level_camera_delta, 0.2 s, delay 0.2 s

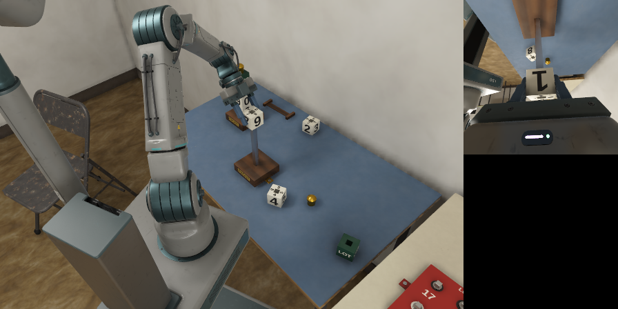R -11 736 923, 38 78 -50, 80 0 60, 49. Base. Camera 985, -7 69 72, 99 10 0

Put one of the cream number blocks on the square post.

R500566500500500500490 B500500500
